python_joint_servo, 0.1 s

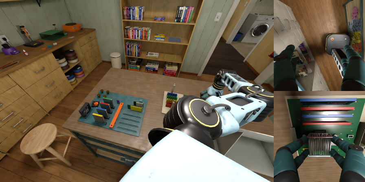R joints 103 131 -113 55 -90 75 86, -35 -749 94, 0 0 -100, 94 33 0, 50, tips 19 -32 130, 19 34 131, -19 33 131, -19 -32 131. L joints 99 104 -96 139 -90 93 -55, 301 356 231, 0 0 -100, 0 -100 0, 112, tips 19 66 131, 19 -66 131, -19 -66 131, -19 66 131. Torso joints 756. Base. Head -55 44. Camera 100 -69 660, 41 -59 -70, -82 -58 0
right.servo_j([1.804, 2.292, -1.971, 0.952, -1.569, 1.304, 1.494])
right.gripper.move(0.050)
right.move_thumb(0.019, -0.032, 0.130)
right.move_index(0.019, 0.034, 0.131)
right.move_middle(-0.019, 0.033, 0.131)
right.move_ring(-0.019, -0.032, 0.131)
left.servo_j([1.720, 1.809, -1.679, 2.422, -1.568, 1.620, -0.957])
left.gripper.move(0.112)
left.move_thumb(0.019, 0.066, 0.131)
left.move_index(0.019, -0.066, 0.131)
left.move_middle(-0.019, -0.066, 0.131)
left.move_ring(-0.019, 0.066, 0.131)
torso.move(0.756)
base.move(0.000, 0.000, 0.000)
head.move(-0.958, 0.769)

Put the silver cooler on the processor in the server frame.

right.servo_j([1.802, 2.293, -1.970, 0.954, -1.570, 1.304, 1.496])
right.gripper.move(0.035)
right.move_thumb(0.019, -0.012, 0.125)
right.move_index(0.019, 0.000, 0.120)
right.move_middle(-0.019, 0.000, 0.120)
right.move_ring(-0.019, 0.000, 0.120)
left.servo_j([1.720, 1.808, -1.679, 2.420, -1.569, 1.619, -0.957])
